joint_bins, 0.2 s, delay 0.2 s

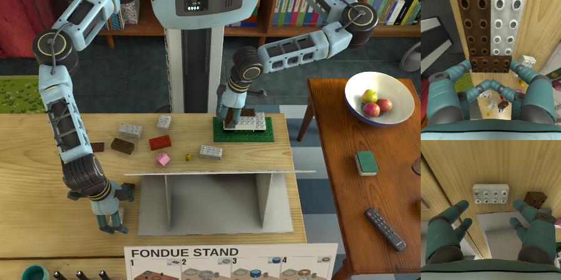R joints 79 47 -93 58 101 -70 -155, 584 -341 50, 6 20 -98, -96 28 0, 73, tips 18 -44 132, 19 45 131, -19 44 131, -19 -44 131. L joints 82 29 -99 117 -99 70 77, 343 -1 80, -5 -21 -98, 98 -20 0, 56, tips 19 35 130, 19 -37 131, -19 -6 124, -19 4 124. Torso joints 656. Base. Camera 1024 -238 1001, -54 16 -83, 23 97 4

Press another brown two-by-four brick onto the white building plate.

128 127 128 126 128 128 127 165 128 128 128 128 128 128 128 128 128 128 128 128 126 127 126 126 126 126 127 95 128 128 128 128 128 128 128 128 128 128 128 128 128 128 128 128
